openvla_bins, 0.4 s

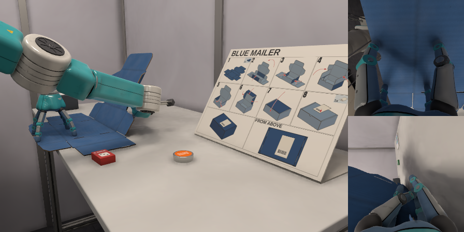R -120 -27 968, -23 9 97, -62 75 -22, 0, tips 0 21 112, 18 0 131, 0 25 131, -17 0 130. L -389 53 888, 1 98 21, 22 -21 95, 126, tips 0 74 123, 72 0 123, 0 -73 123, -73 0 122. Base. Camera 244, -2 -98 -21

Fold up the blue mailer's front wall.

111 115 120 123 137 128 0 128 128 128 128 128 128 128 128 128 128 128 128 128 128 128 128 128 128 240 128 127 128 128 128 128 128 129 128 129 128 129 128 128 128
